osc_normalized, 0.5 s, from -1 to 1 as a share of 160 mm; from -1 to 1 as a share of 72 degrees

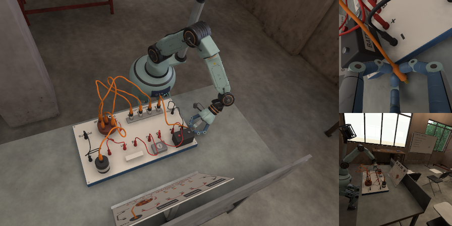R 487 -36 25, 10 -73 -68, -36 61 -70, 14, tips 0 -15 130, 14 8 131, -13 5 130. Base. Camera 1004 -530 1047, -52 33 -79, 43 90 10

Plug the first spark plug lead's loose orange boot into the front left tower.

[0.000, 0.000, 0.030, 0.000, 0.000, 0.000, 1.00, 0.000, 0.000, 0.000, -0.005, -0.008, 0.002, 0.003, 0.014, 0.001, 0.000, 0.000, 0.000]
